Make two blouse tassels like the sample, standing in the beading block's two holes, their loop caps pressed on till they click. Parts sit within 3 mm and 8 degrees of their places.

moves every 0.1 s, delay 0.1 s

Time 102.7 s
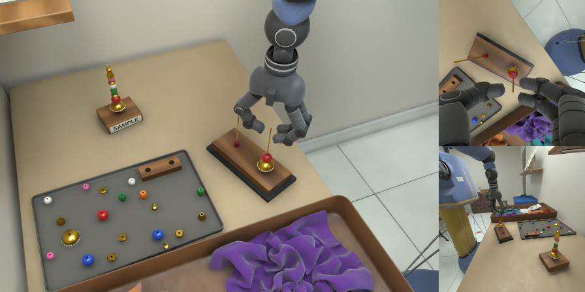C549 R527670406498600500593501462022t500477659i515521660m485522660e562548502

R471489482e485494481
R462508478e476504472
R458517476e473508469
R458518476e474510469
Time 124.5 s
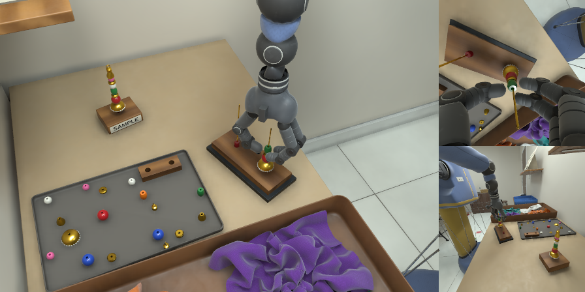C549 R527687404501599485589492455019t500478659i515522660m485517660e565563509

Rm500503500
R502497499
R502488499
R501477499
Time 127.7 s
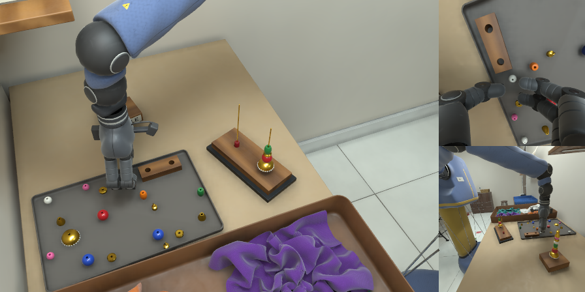C549 R447701400500600500505500400021t500477659i515521660m485521660e531574457

R501512499
R501511499
R501511499
R501510499e497506492
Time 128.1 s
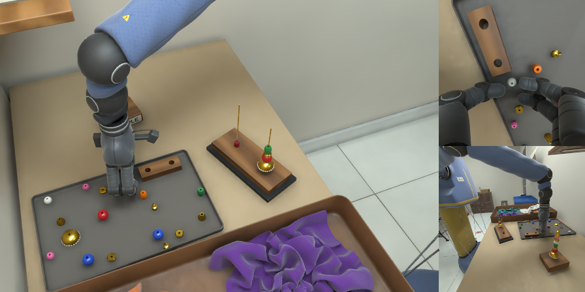C549 R447706399500600500505500400021t500477659i515521660m485521660e530576457

R501505500e498504495
hold
hold
R501499499
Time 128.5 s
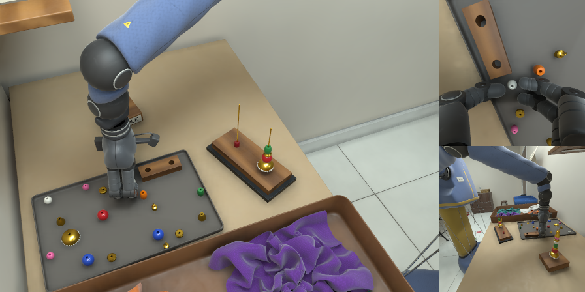C549 R447709400500600500505500400021t500477659i515521660m485521660e530577456

Rt500505500i500496500m500496500
Rt500506500i500495500m500495500
Ri500495500m500495500
Rt500504500i500495500m500495500
Rt500503500i500495500m500495500
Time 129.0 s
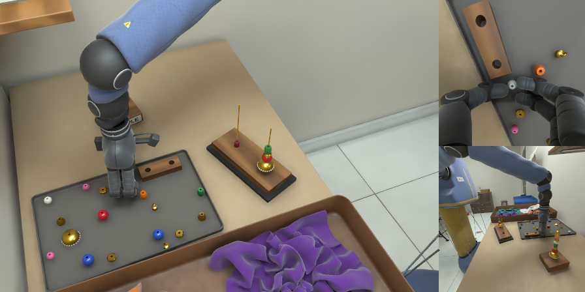C549 R447709400500600500505500400011t500483658i515516660m485516660e530577456

Rt500503500i500495500m500495500
Rt500498500i500500499m500495500
Rm500495500
Rt500501499i500498499m500500499
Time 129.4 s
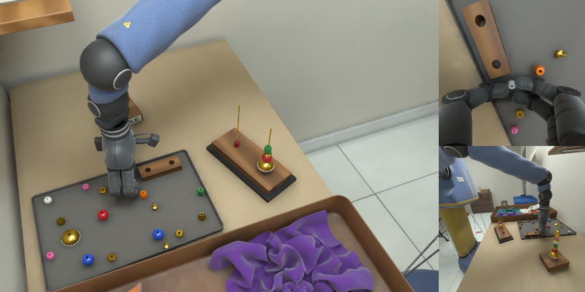C549 R447709399500600500505500400007t500483659i515515660m485510660e530577456

Rt500503499i500497499m500500499
R501497499
R501489499
R503480499
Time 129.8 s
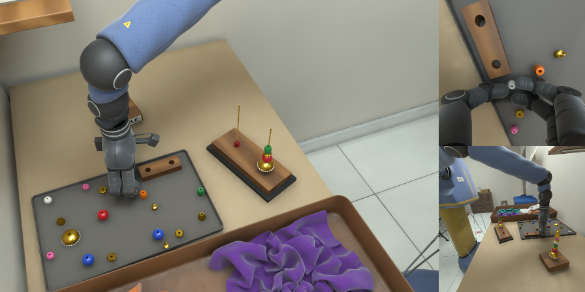C549 R447708399500600500505500400006t500483659i515515660m485510659e530577456

R511476495
R520476489
R529478484
R535481481
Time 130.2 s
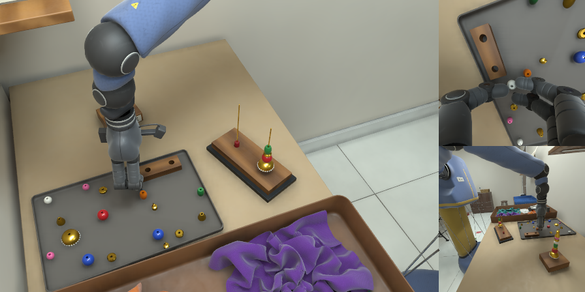C549 R453698396499600500505500400006t500483659i515515660m485510659e532572460

R538482482500498499500e505490510
R540481483500495499500e505488509
R542481487500490499500e507487512
R543480492500484499500e509486515
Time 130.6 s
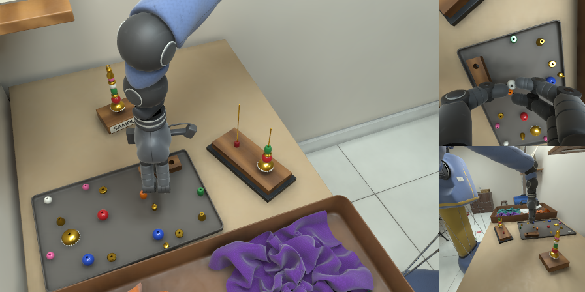C549 R470691389499600500510500401006t500483659i515515660m485510659e535566466

R543479497500482499500e511486518
R542479502500482499500e512487519
R542479507500481499500e514487521
R541479510500481499500e516486523
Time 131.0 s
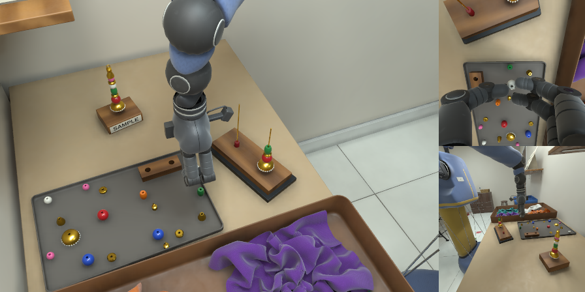C549 R491681390499600500540501408006t500483659i515515660m485510659e542557478

R541479512500482499500
R541479513500482499500
R541479513501481499500
R541480513501481498500e519488522
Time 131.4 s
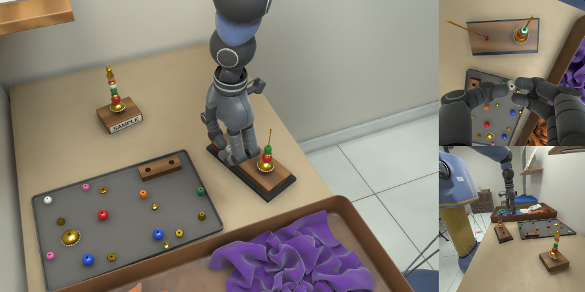C549 R506673395498600500561501421006t500483659i515515660m485510659e549552487

R540479513500482498500e521488523
R539480512500482499500e521491523
R533483510501485499500e517493519
R524488507501490499500e513489511
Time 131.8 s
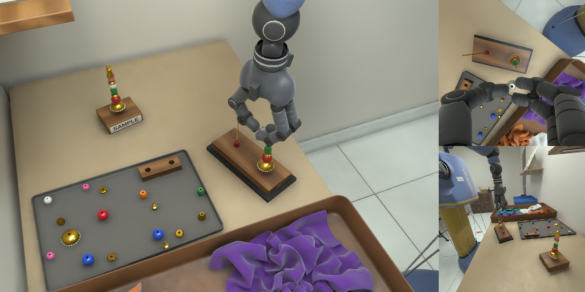C549 R523665401498600500581501441006t500483659i515515660m485510659e558547497

R512493503500494499500e508491504
R504497500
hold
hold
